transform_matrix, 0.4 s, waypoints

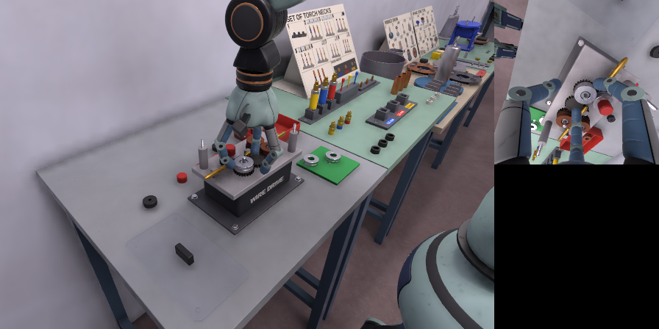R 388 120 127, 0 0 -100, 100 -1 0, 57, tips 0 -35 147, 32 19 147, -33 19 147. Base. Camera 68 484 467, 54 -60 -59, -73 -68 3
matrix: 0.005 1.000 0.002 0.388 1.000 -0.005 0.004 0.120 0.004 0.002 -1.000 0.127; gripper: 0.057; thumb: 0.000 -0.035 0.147; index: 0.032 0.019 0.147; middle: -0.033 0.019 0.147
base: 0.000 0.000 0.000

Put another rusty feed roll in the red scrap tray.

matrix: 0.005 1.000 0.002 0.391 1.000 -0.005 0.004 0.078 0.004 0.002 -1.000 0.157; gripper: 0.058; index: 0.032 0.018 0.146
